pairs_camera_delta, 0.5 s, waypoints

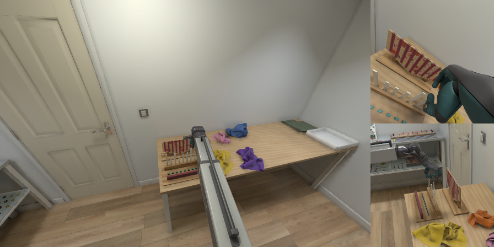R 54 180 994, 1 89 46, -14 -45 88, 2, tips 18 32 104, 18 63 104, 6 36 87, -8 32 78, -18 32 71. Base. Camera 1694, 0 -86 -51

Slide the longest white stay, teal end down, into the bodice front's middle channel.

position x=-1 y=+33 z=+21 grip=-2 thumb thumb_x=+0 thumb_y=+2 thumb_z=+0 index index_x=+0 index_y=-1 index_z=+0 middle middle_x=+0 middle_y=+0 middle_z=+0 ring ring_x=+0 ring_y=-1 ring_z=-1 little little_x=+0 little_y=+0 little_z=+1 | base forward=+0 left=+0 turn_left=+0.0
